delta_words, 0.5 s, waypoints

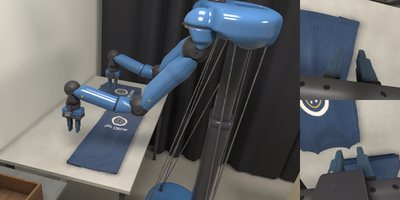R -185 744 1620, 0 100 0, -98 0 19, 28. L -307 744 1076, 1 100 0, -98 1 20, 28. Base. Camera 945, 5 45 89, 99 -10 0

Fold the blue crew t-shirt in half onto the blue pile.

R up 1 L up 1 B494520447
